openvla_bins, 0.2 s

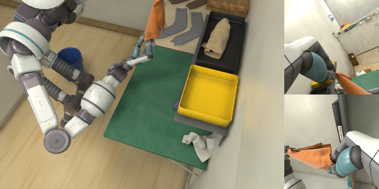R 24 -286 1154, 23 -95 -21, 94 27 -20, 0, tips 18 47 154, 26 61 154, 6 61 155. L 79 -433 928, -3 83 55, 12 -55 83, 0, tips 18 -46 154, 26 -63 155, 6 -56 152. Base. Camera 1918, -1 -56 -83

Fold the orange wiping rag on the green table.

128 128 128 128 128 128 1 128 128 128 128 128 128 128 128 128 128 128 128 128 128 128 0 128 128 128 128 128 128 128 128 128 128 128 128
